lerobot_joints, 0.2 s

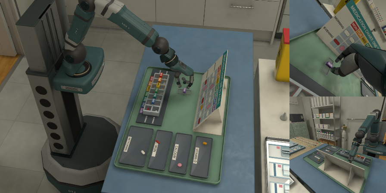R joints 9 16 107 20 -11, 617 -76 52, 0 -12 -99, 100 0 0, 11, tips 15 29 124, 16 65 125, 6 44 74. Torso joints 481. Base. Camera 780 -1377 1275, -19 69 -70, 97 23 -3
{"j1.pos": 8.7, "j2.pos": 16.0, "j3.pos": 106.7, "j4.pos": 19.7, "j5.pos": -11.0, "grip.pos": 11, "thumb_x.pos": 15.1, "thumb_y.pos": 28.7, "thumb_z.pos": 124.1, "index_x.pos": 15.6, "index_y.pos": 65.5, "index_z.pos": 125.3, "middle_x.pos": 6.2, "middle_y.pos": 43.8, "middle_z.pos": 74.3, "t1.pos": 480.7, "forward.pos": 0.0, "left.pos": 0.0, "turn_left.pos": 0.0}

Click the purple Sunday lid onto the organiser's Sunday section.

{"j1.pos": 8.4, "j2.pos": 17.0, "j3.pos": 106.7, "j4.pos": 18.6, "j5.pos": -10.8, "grip.pos": 11, "thumb_x.pos": 15.3, "thumb_y.pos": 29.0, "thumb_z.pos": 124.1, "index_x.pos": 15.5, "index_y.pos": 65.2, "index_z.pos": 125.2, "middle_x.pos": 6.1, "middle_y.pos": 44.0, "middle_z.pos": 74.3, "t1.pos": 480.6, "forward.pos": 0.0, "left.pos": 0.0, "turn_left.pos": 0.0}
